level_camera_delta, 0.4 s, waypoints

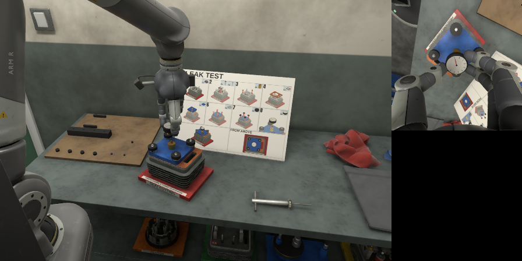R -68 421 737, -1 100 0, -17 0 98, 33, tips 0 -30 175, 30 22 178, 0 26 178, -30 100 175. Base. Camera 622, 0 52 86, 100 0 0

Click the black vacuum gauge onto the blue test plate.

R500506501499500500485t500522492i500483494m500481494r500500500 B500500500
